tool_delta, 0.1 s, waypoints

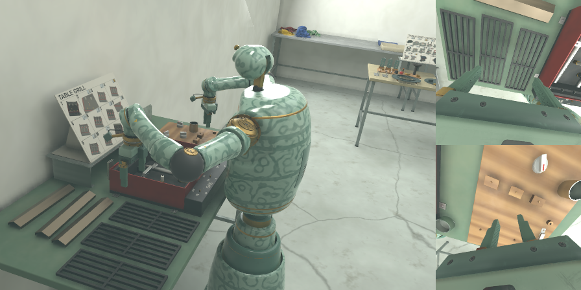R 18 791 1971, -1 100 0, -32 0 95, 38. L -220 688 1190, 1 100 0, 31 0 95, 110. Base. Camera 925, 4 42 91, 100 -10 0

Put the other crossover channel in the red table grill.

R456531511500500512500 L500500500 B500500500
